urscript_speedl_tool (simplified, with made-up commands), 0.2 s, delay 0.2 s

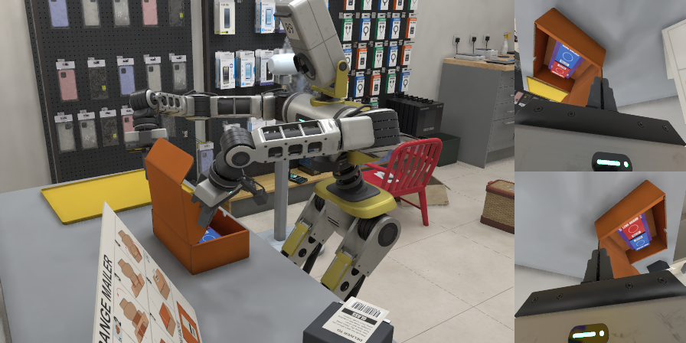R -285 447 1192, 13 88 -46, 99 -8 13, 2. L -110 448 920, -36 88 30, -53 8 -85, 2. Base. Camera 602, 0 34 94, 100 -1 0

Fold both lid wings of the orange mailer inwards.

right: speedl(in_tool([-0.005, 0.044, -0.002, 0.37, 0.02, 0.60]), a=5)
right: rq_move(255)
left: speedl(in_tool([-0.003, -0.039, 0.000, -0.36, 0.01, -0.62]), a=5)
left: rq_move(255)
set_base([0.000, 0.000, 0.00])
